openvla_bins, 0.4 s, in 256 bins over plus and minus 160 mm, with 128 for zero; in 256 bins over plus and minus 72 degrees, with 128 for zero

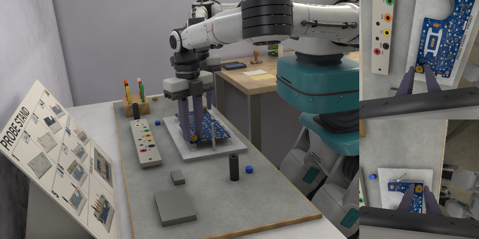R 79 -47 1236, 9 93 35, 99 -12 5, 29. L 37 41 1011, 9 93 35, 85 -25 46, 29. Base. Camera 461, -9 -93 -35

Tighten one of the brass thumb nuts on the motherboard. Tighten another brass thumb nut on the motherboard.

128 128 128 120 43 96 57 128 128 128 120 45 96 57 128 128 128
